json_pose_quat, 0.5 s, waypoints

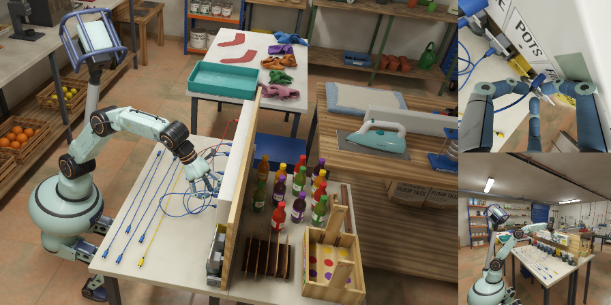R 636 -238 238, 56 -8 -82, 30 -91 30, 21, tips 0 -18 133, 16 10 132, -15 9 132. Base. Camera 792 -1214 1165, -9 79 -60, 98 17 8
{"arm": {"position": [0.636, -0.238, 0.238], "rotation": [0.102, 0.936, 0.192, 0.279], "gripper": 0.021, "thumb": [0.000, -0.018, 0.133], "index": [0.016, 0.010, 0.132], "middle": [-0.015, 0.009, 0.132]}, "base": [0.000, 0.000, 0.000]}

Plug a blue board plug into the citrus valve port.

{"arm": {"position": [0.572, -0.241, 0.246], "rotation": [0.106, 0.957, 0.084, 0.256], "index": [0.016, 0.010, 0.133], "middle": [-0.015, 0.008, 0.132]}}
